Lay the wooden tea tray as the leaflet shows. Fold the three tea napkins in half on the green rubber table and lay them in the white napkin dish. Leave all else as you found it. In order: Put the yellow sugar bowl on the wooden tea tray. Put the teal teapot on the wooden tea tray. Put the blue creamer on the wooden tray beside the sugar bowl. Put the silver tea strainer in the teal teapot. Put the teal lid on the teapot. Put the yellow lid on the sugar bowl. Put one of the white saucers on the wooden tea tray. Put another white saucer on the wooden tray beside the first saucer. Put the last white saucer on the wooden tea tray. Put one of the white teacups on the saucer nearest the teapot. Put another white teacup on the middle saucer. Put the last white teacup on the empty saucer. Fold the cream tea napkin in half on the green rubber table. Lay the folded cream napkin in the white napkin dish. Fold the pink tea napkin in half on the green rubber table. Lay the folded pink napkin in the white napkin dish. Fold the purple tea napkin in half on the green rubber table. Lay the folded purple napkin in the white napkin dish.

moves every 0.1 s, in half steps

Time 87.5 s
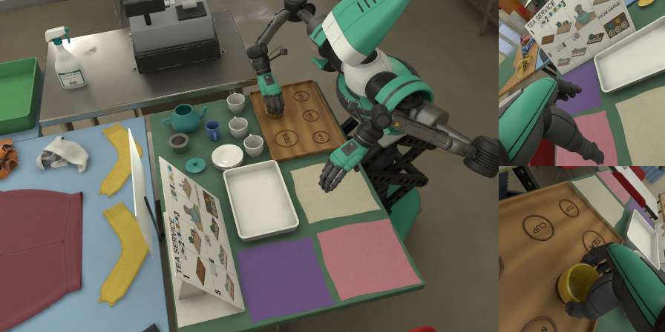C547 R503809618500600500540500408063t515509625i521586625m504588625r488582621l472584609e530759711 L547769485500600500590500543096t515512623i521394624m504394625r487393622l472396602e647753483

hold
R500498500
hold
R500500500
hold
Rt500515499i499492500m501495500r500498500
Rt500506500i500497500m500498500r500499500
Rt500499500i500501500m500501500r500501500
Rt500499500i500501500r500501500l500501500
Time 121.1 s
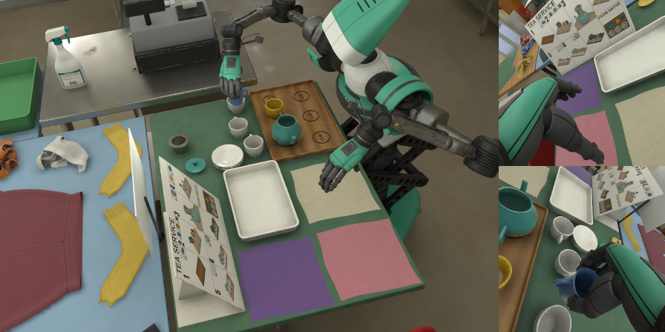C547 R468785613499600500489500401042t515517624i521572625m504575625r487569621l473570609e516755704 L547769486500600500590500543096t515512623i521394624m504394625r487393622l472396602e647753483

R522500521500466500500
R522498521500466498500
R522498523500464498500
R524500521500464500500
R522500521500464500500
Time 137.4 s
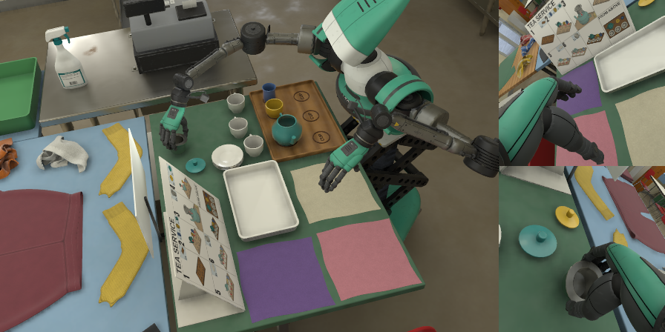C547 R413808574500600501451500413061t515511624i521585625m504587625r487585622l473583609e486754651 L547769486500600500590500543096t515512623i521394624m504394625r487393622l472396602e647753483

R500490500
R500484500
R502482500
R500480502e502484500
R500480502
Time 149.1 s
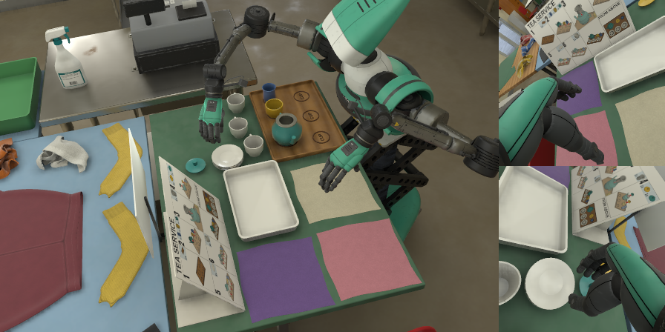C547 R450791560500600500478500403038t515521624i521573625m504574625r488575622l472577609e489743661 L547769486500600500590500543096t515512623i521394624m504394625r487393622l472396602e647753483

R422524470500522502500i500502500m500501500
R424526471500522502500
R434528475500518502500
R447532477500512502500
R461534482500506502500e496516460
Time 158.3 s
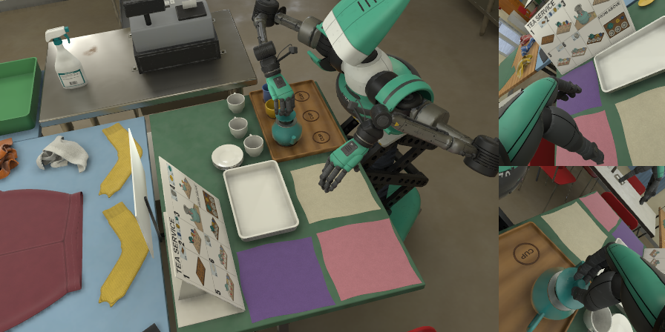C547 R513784581501600500546500411009t515533624i521557626m504558625r488552622l472554609e499746684 L547769486500600500590500543096t515512623i521394624m504394625r487393622l472396602e647753483

R506510503
hold
hold
hold
R500502500
R500506500
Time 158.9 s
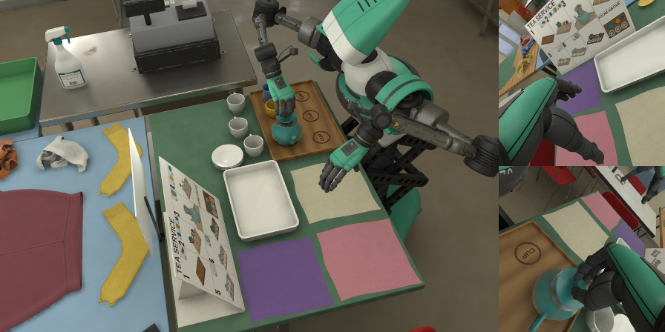C547 R513786581500600500546500411009t515533624i521557626m504558625r488552622l472554609e499746684 L547769486500600500590500543096t515512623i521394624m504394625r487393622l472396602e647753483

R500508500
R500508500
R500508500
R500508500
R500508502
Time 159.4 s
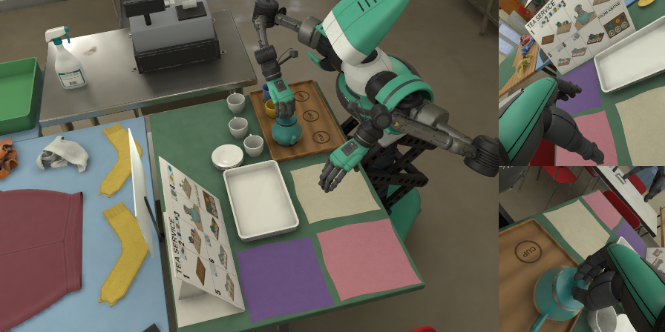C547 R513788581500600500546500411009t515533624i521557626m504558625r488552622l472554609e499747684 L547769486500600500590500543096t515512623i521394624m504394625r487393622l472396602e647753483

R500508502
R500508500
R500508500
R500508500
R500508500
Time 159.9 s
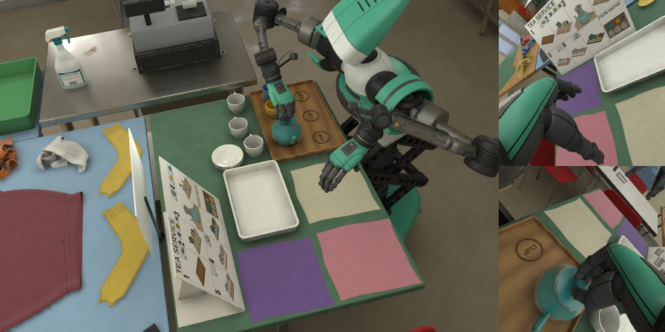C547 R513791581500600500546500411009t515533624i521557626m504558625r488552622l472554609e499748684 L547769486500600500590500543096t515512623i521394624m504394625r487393622l472396602e647753483

R502508500
R500498500
hold
hold
hold
hold
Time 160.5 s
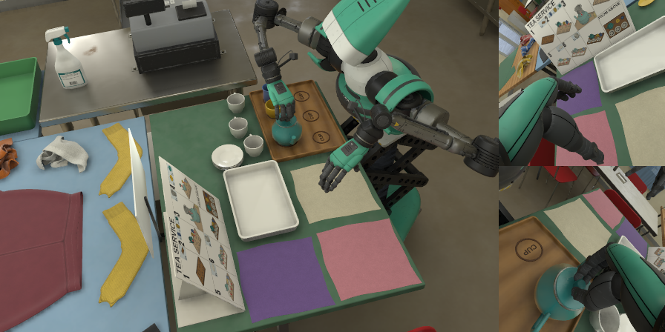C547 R513791581500600500546500411009t515533624i521557625m504558625r488552622l472554609e498748684 L547769485500600500590500543096t515512623i521394624m504394625r487393622l472396602e647753483

hold
Rt500506499i500496499m501497499
Rt500501500i500499500m500499500
Rt500499500i500501500m500501500r500501500l500501500
Rt500499500i500502500m500502500r500502500l500502500
Rt500498500i500502500m500503500r500503500l500503500
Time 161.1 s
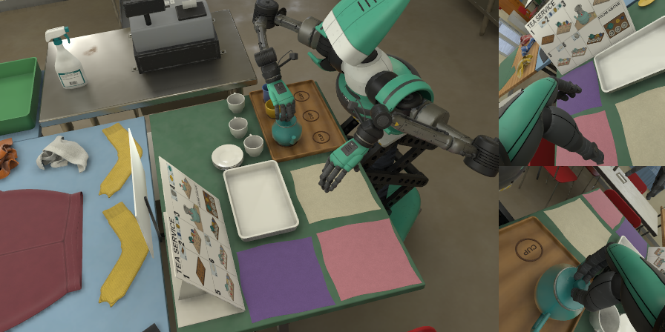C547 R513791581500600500546500411013t515531624i521558626m504560626r488554622l472555609e498748684 L547769486500600500590500543096t515512623i521394624m504394625r487393622l472396602e647753483

Rt500498500i500503500m500503500r500504500l500504500
R502500500t500492500i500510500m500509500r500508499l500510500
Rt500488500i500515500m500513500r500518500l500516500
Rt500490500l500514500
Rt500495500r500513500l501510500
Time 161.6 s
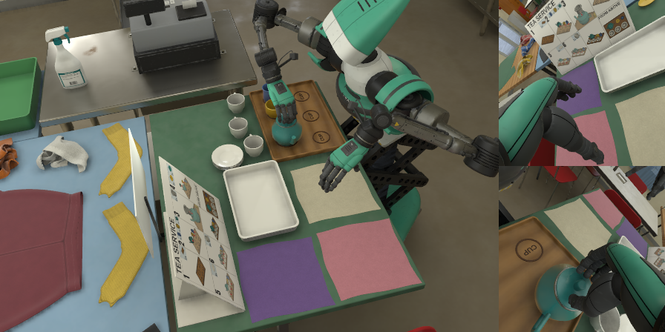C547 R513791581500600500546500411038t515520624i521573626m504573626r488571622l472571610e499748684 L547769486500600500590500543096t515512623i521394624m504394625r487393622l472396602e647753483

Rl500507500
hold
hold
hold
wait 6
R500490500
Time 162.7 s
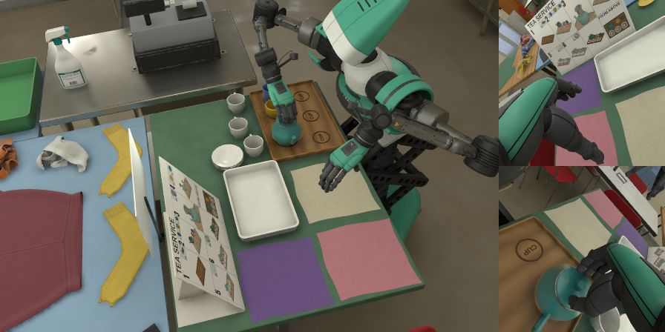C547 R513790581500600500546500411040t515519624i521574626m504574626r488575621l472577610e499748684 L547769486500600500590500543096t515512623i521394624m504394625r487393622l472396602e647753483

R498480500
R496470499
R492464500
R480466500500510500500
R468474498500520500500
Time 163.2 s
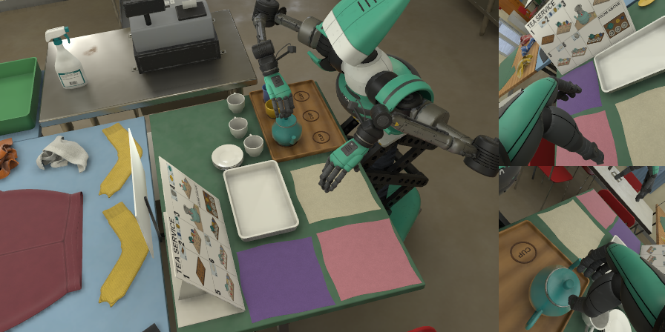C547 R511783581500600500544500410040t515519624i521574626m504574626r488575621l472577610e499747684 L547769485500600500590500543096t515512623i521394624m504394625r487393622l472396602e647753483

R458480498500526500500
R451482499500530500500
R449484498500530500500
R449484498500530500500e507486503
R460488498500524502500e504490501
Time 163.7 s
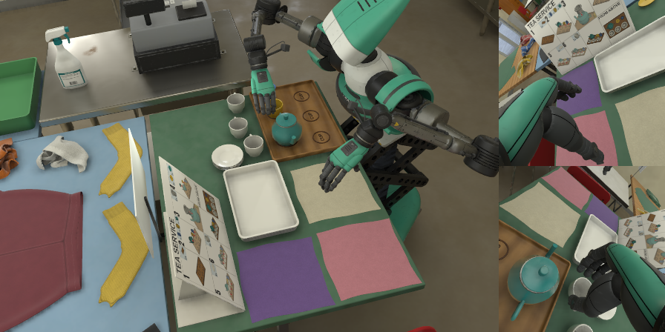C547 R498778581501600500518499402040t515519624i521574626m504574626r488575621l472577610e500745686 L547769486500600500590500543096t515512623i521394624m504394625r487393622l472396602e647753483

R472490499500516502500e502494500
R486496499500508500500e500496498
Re500496498
hold
hold
B500500501
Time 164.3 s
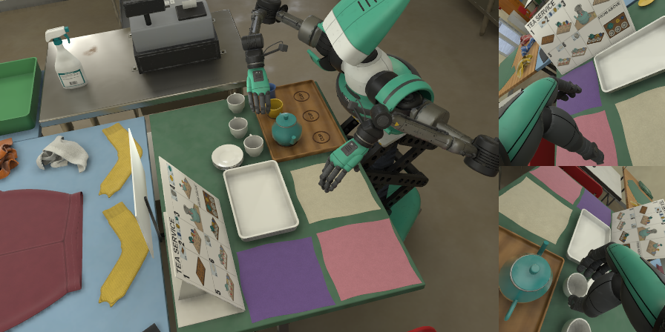C547 R494777580500600499510499401040t515519624i521574626m504574626r488575621l472577610e500744686 L547769486500600500590500543096t515512623i521394624m504394625r487393622l472396602e647753484

B500500511
B500500529
B500500545
B500500551
B500500546
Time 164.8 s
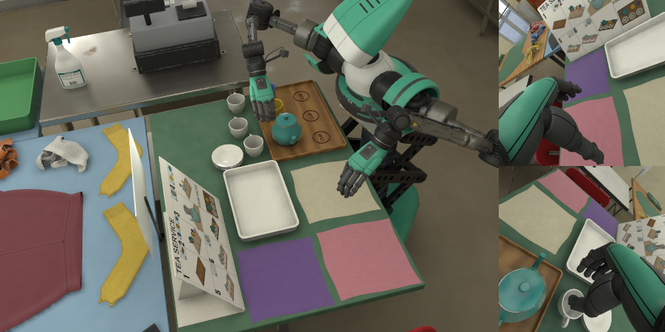C547 R497777568500600499522499403040t515519624i521574626m504574626r488575621l472577610e491744673 L561769480500600500585500553096t515512623i521394624m504394625r487393622l472396602e661753490

B500500532
B500500513
hold
hold
hold
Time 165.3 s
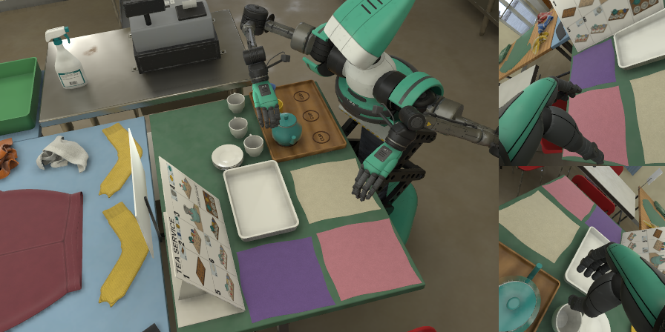C547 R499777562500600499528499404040t515519624i521574626m504574626r488575621l472577610e488744667 L568769478500600500582500558096t515512623i521394624m504394625r487393622l472396602e667753493

hold
R485502494500508500500
R465506491500516500500
R444510485500524500500
R429510479500532500500
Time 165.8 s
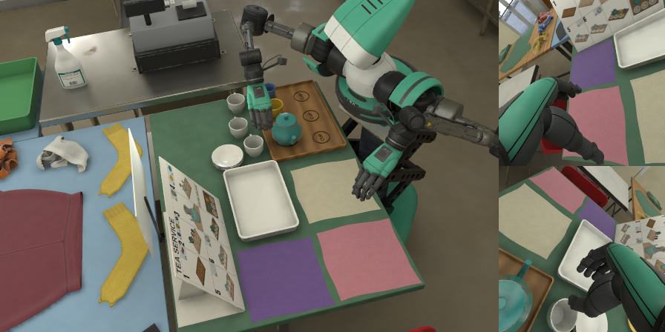C547 R492778560501600499517499401040t515519624i521574626m504574626r488575621l472577610e487744666 L568769478500600500582500558096t515512623i521394624m504394625r487393622l472396602e667753493

R424512475502536501500
R424512475501536503500e495490481
R423512477499536502500e495490481
R423512477499536502500e493492478
R423514477502536501500
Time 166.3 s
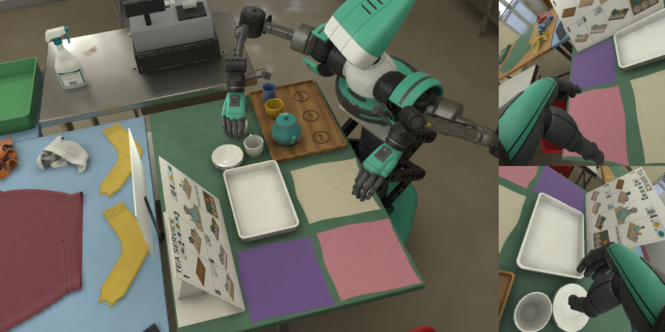C547 R473781554501600500487500401040t515519624i521574626m504574626r488575621l472577610e485743660 L568769478500600500582500558096t515512623i521394624m504394625r487393622l472396602e667753493

R423512477501534503500
R423512477499534502500
R424512475499536502500
R425516473499534502500e491492456
R423520470499530502500e492490448
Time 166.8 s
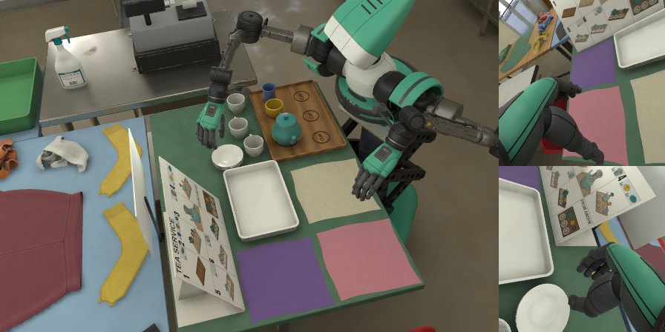C547 R452784547501600500455500411040t515519624i521574626m504574626r488575621l472577610e482742650 L568769478500600500582500558096t515512623i521394624m504394625r487393622l472396602e667753493

R423522466499528502500
R426526465499526502500
R426528465501526503500
R424528464501526503500
R425526462499526502500
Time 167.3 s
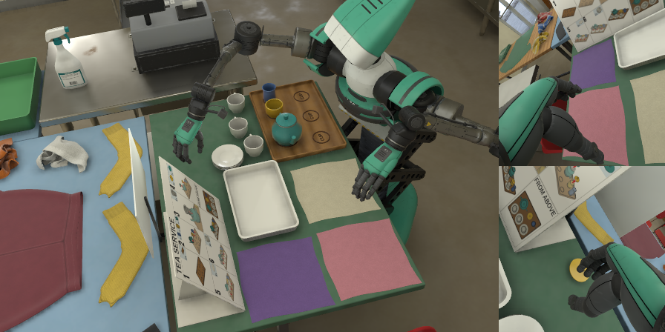C547 R429792537500600501432501427040t515519624i521574626m504574626r488575621l472577610e481744632 L568769478500600500582500558096t515512623i521394624m504394625r487393622l472396602e667753493

R428526464499526502500
R438528467499520502500
R448532474499514502500
R460536480499508502500
R470536484
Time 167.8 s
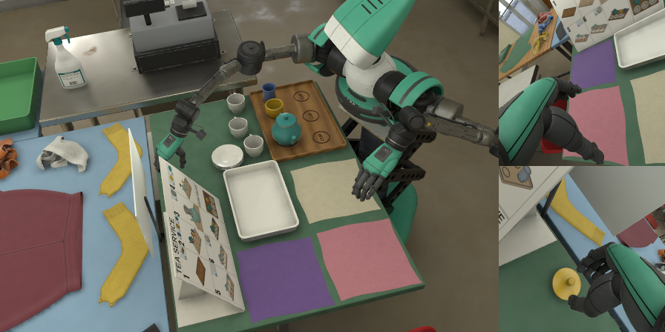C547 R414800530501600500421501439040t515519624i521574626m504574626r488575621l472577610e483751612 L568769478500600500582500558096t515512623i521394624m504394625r487393622l472396602e667753493

R479530488
R488522493
R493510497
hold
hold
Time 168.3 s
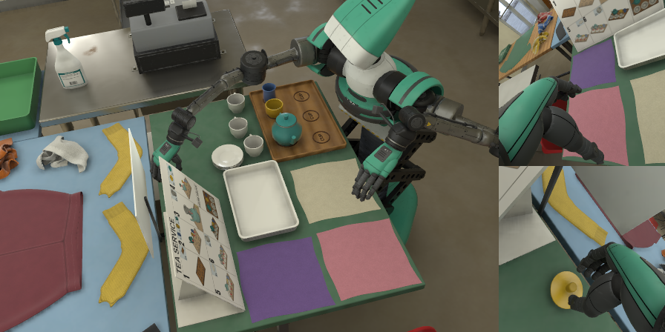C547 R410805528500600500421500439040t515519624i521574626m504574626r488575621l472577610e486756606 L568769478500600500582500558096t515512623i521394624m504394625r487393622l472396602e667753493

hold
R500502500
R500506500
R502510501
R502512501
R499512502
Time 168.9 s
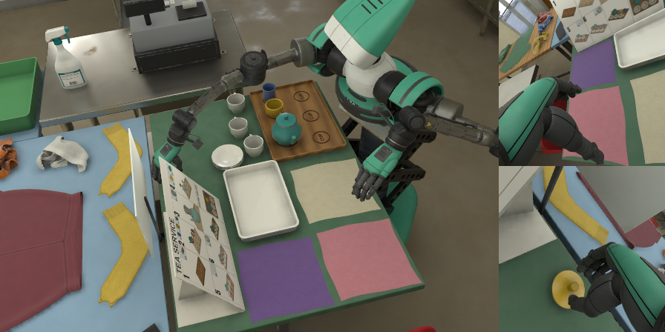C547 R410808528500600500421500439040t515519624i521574626m504574626r488575621l472577610e485756606 L568769478500600500582500558096t515512623i521394624m504394625r487393622l472396602e667753493

R499510502
R500508500
R500510500
R500510500
R500510500
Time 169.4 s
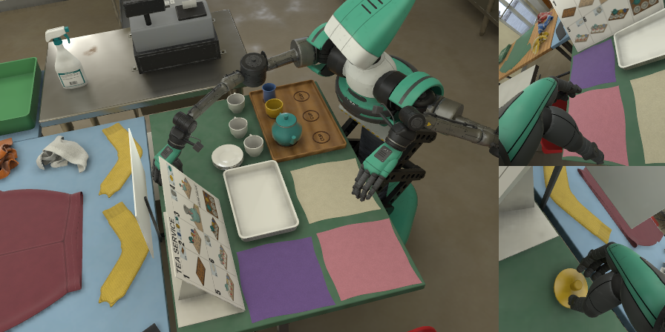C547 R410811528500600500421500439040t515519624i521574626m504574626r488575621l472577610e486758606 L568769478500600500582500558096t515512623i521394624m504394625r487393622l472396602e667753493

R500510500
R502510501
hold
hold
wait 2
Rt500504500i500496500m500497500r500498500l500499500
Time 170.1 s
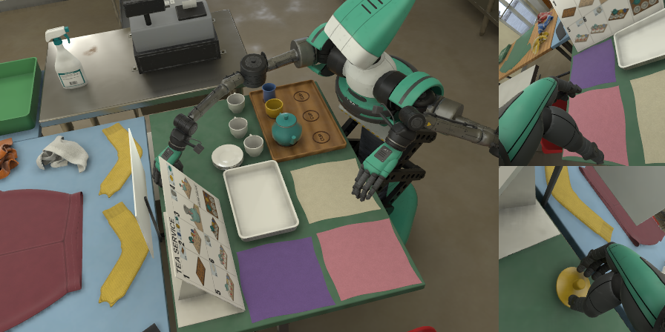C547 R410812528500600500421500439040t515519624i521574626m504574626r488575621l472577610e485759606 L568769478500600500582500558096t515512623i521394624m504394625r487393622l472396602e667753493

Rt500506500i500494500m500494500r500496500l500496500
Rt500506500i500493500r500496500
Rt500505500i500493500m500494500r500496500l500496500
Rt500505500i500493500m500494500r500496500l500496500
Rt500504500i500493500m500494500r500496500l500496500
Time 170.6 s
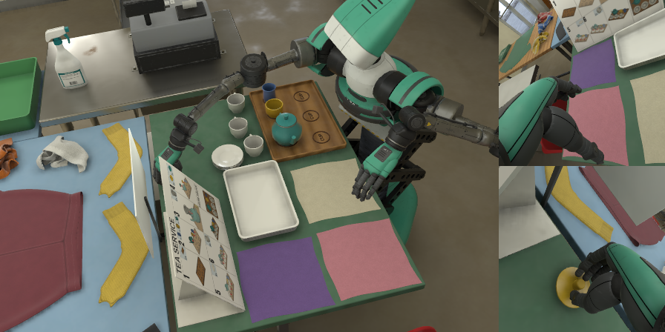C547 R410812528500600500421500439022t515527624i521564626m504565626r488569621l472571610e485759606 L568769478500600500582500558096t515512623i521394624m504394625r487393622l472396602e667753493

Rt500504500i500493500m500494500r500496500l500495500
Rt500504500i500493500m500494500r500496500l500494500
Rt500504500i500493500m500494500r500496500l500494500
Rt500505500i500492499m500494499r500496500l501494500
Rt500500499i500498499m500494500r500496500l501494500
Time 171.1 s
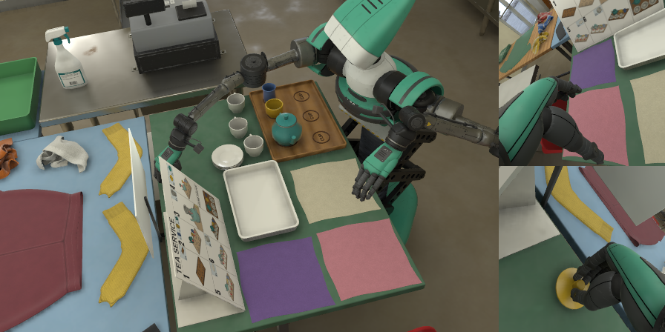C547 R410812528500600500421500439011t515530625i521556627m504557626r488563621l472562610e485759606 L568769478500600500582500558096t515512623i521394624m504394625r487393622l472396602e667753493

Rt501505498i500496498m500499499r500493500l500491500
Rt501510497i499494498m501499499r500489500l500490500
Rt501515496i499492498m501499498r500489500
Rt501512497i499494498
Ri500493498m500497499
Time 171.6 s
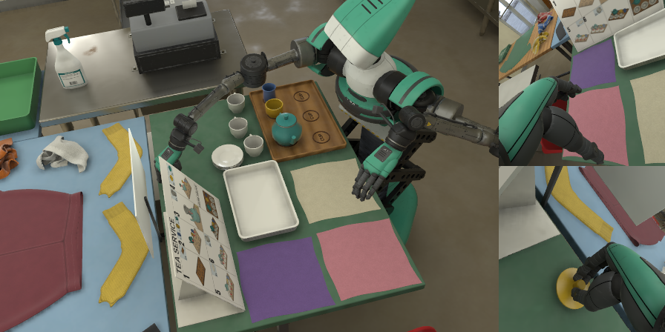C547 R410812528500600500421500439010t515532624i521556626m504558626r488550621l472552610e485759606 L568769478500600500582500558096t515512623i521394624m504394625r487393622l472396602e667753493

hold
Rm500496498
Ri499493497
hold
Rt502511497
Rt502512497
hold
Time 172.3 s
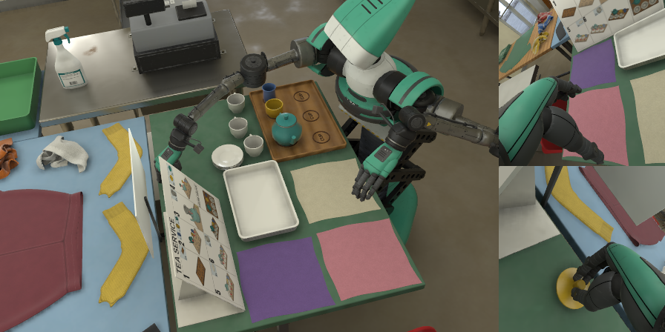C547 R410813528500600500421500439010t515532624i521555626m504557625r488550621l472552610e485759606 L568769478500600500582500558096t515512623i521394624m504394625r487393622l472396602e667753493

R500498500i499492498
R500490500i499492497e501488503
R502480501i499491497m500495498
R503468503t502512496
R507458505t502513496
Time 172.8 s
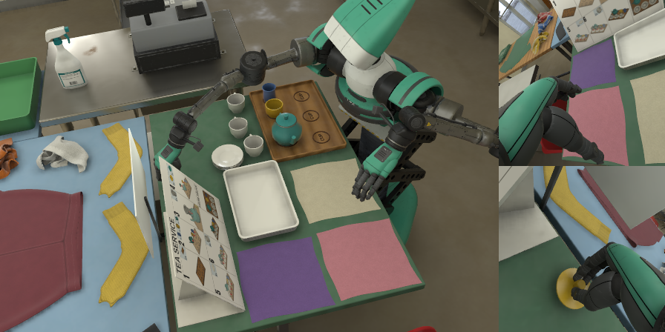C547 R410809528500600500421500439009t515532624i521555626m503557625r488550621l472552610e485756607 L568769478500600500582500558096t515512623i521394624m504394625r487393622l472396602e667753493

R514456514500496500500
R523460524500492500500
R534464541500486500500
R544466553500482500500e483468599
R550468560499480497500e491472602
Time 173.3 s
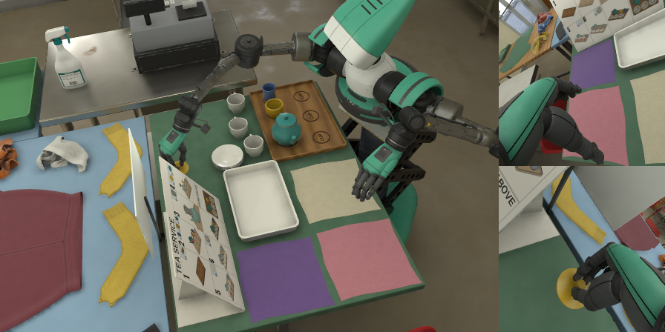C547 R416799535499600500426499433009t515532624i521555626m503557625r488550621l473552610e481748625 L568769478500600500582500558096t515512623i521394624m504394625r487393622l472396602e667753493

R554470561499478497500e497484597
R552470561501478498500e502490589
R551468563501478498500e508492585
R551474563501474498500e511500582
R551476563501472498500e517502579
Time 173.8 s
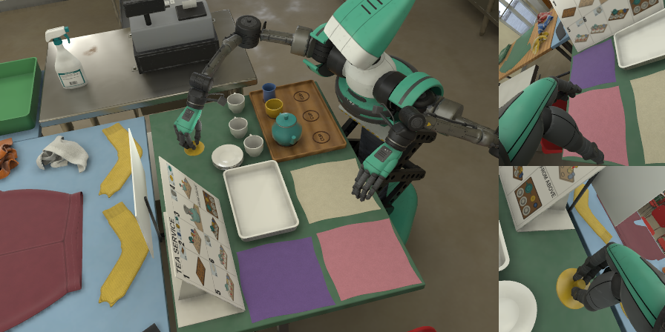C547 R430791551499600500441499419009t515532624i521555626m503557625r488550621l473552610e482745650 L568769478500600500582500558096t515512623i521394624m504394625r487393622l472396602e667753493

R555486564501468498500
R555486564501466498500
R555492564501466498500
R553490563499464497500
R554490566501464498500
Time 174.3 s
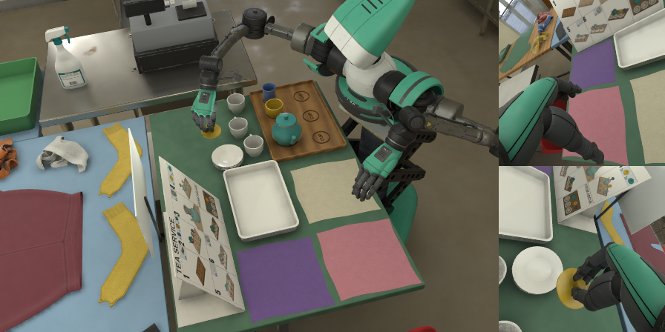C547 R447788570499600499471499404009t515532624i521555626m503557625r488550621l473552610e488749670 L568769478500600500582500558096t515512623i521394624m504394625r487393622l472396602e667753493

R554490566501464498500
R555490564501464498500
R555490564501466498500
R554492561500466500500
R553496557501464498500
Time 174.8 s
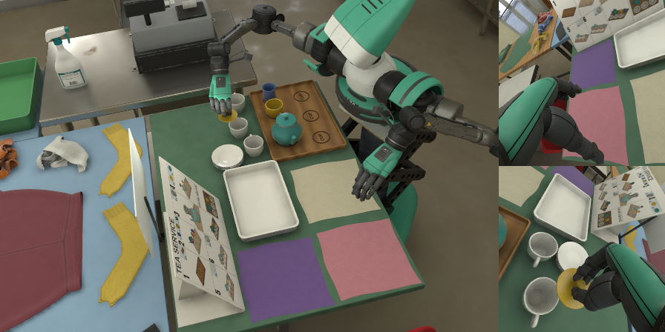C547 R462786588499600500503500400009t515532624i521555626m503557625r488550621l473552610e497754684 L568769478500600500582500558096t515512623i521394624m504394625r487393622l472396602e667753493

R553498551501464498500
R554502544501464498500
R553502540501464498500
R552504537501462498500
R552506537499462497500
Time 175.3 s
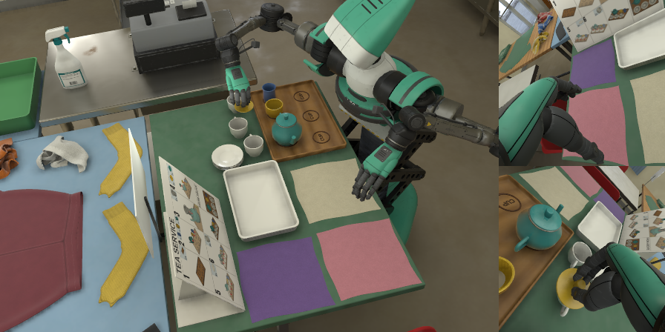C547 R476786600499600500536500407009t515532624i521555626m503557625r488550621l473552610e505757692 L568769478500600500582500558096t515512623i521394624m504394625r487393622l472396602e667753493

R554504538499464497500
R554504538500464500500e523514518
R554504538500464500500e520514514
R552506537501464498500e520514514
R550506537501464498500e519512512 Le502494501
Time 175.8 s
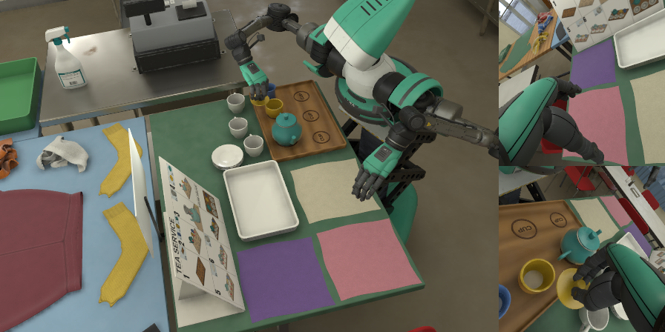C547 R490788609499600499562500422009t515533624i521555626m503557625r488550621l473552610e511761697 L568769478500600500582500558096t515512623i521394624m504394625r487393622l472396602e667754493

R544512530501470498500
R536518523500478500500
R531530519501484498500
R525532514501488498500
R518528509500492500500
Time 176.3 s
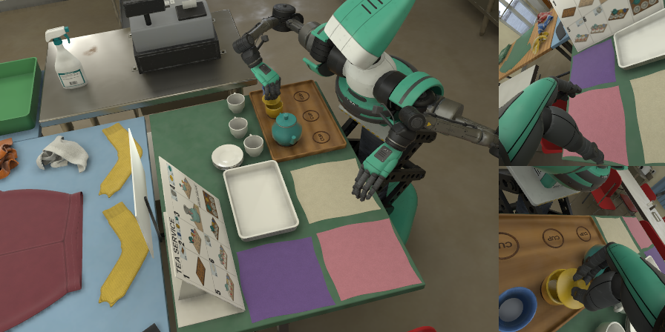C547 R501795616500600500579500438009t515533624i521555626m503557625r488550621l473552610e517763700 L568769478500600500582500558096t515512623i521394624m504394625r487393622l472396602e667753493

R512520507500494500500
R507510503
hold
hold
hold
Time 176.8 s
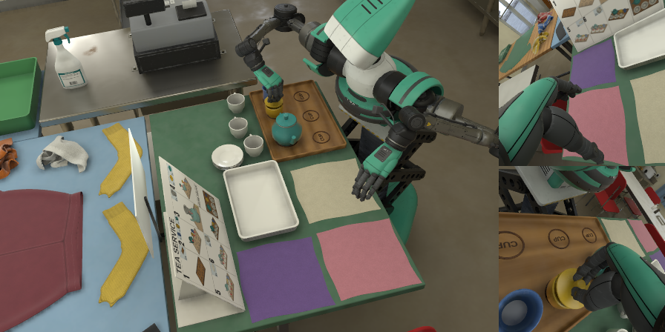C547 R503798617500600500580500441009t515533624i521555626m503557625r488550621l473552610e518764701 L568769478500600500582500558096t515512623i521394624m504394625r487393622l472396602e667753493

R501502503
R501506503
R499510502
R499510502
R499508502
